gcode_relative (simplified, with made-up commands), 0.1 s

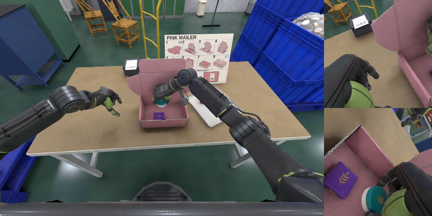R 544 6 872, 25 2 -97, -5 100 1, 29, tips 15 15 124, 15 74 125, 6 45 63, -10 43 55, -22 42 51. L 457 200 936, 2 -35 -94, -100 -6 0, 37, tips 15 -11 124, 15 -83 125, 6 -44 75, -10 -40 66, -22 -39 59. Base. Head 0 52. Camera 98 2 1394, 61 0 -79, 0 -100 0

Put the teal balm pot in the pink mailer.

T1 G91 G1 X-0.1 Y-0.4 Z-10.9 A0.0 B0.0 C0.0 S13.8
T2 G91 G1 X0.0 Y0.0 Z0.0 A0.0 B0.0 C0.0 S37.4
